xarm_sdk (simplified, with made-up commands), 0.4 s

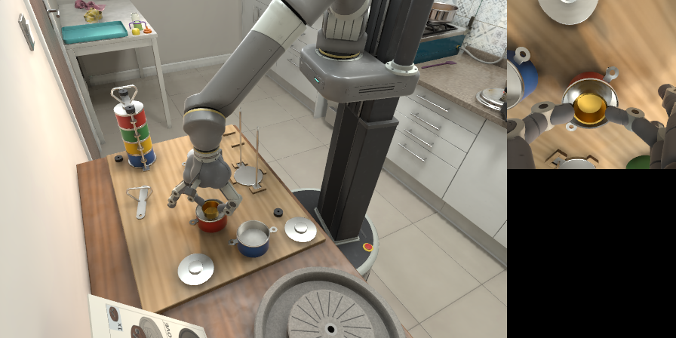R 533 319 72, 3 -1 -100, 81 -58 3, 40, tips 0 -35 158, 30 101 173, 0 28 161, -30 101 174. Base. Camera 569 918 701, -19 -74 -64, -97 24 1
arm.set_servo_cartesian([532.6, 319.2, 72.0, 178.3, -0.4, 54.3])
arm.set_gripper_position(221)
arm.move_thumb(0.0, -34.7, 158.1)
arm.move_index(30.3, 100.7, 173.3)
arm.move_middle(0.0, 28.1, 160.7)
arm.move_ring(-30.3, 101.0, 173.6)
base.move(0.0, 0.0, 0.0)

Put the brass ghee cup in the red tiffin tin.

arm.set_servo_cartesian([532.7, 319.0, 67.2, 178.3, -0.5, 54.3])
arm.set_gripper_position(224)
arm.move_thumb(0.0, -35.6, 158.1)
arm.move_index(30.3, 101.3, 173.4)
arm.move_middle(0.0, 29.2, 160.8)
arm.move_ring(-30.3, 101.6, 173.8)
